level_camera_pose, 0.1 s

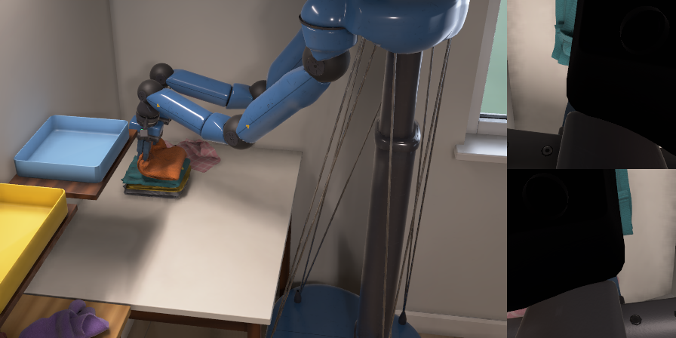R -320 1096 2023, -19 98 -4, -97 -18 15, 7. L -337 1095 1919, -18 98 6, 97 18 -15, 7. Base. Camera 1232, 0 51 86, 100 0 0
R420774756481598496403482515007 L416774730482598506597518485007 B500500500

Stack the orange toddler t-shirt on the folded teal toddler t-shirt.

R418778756484599495402485515006 L414778730486599506598515485006
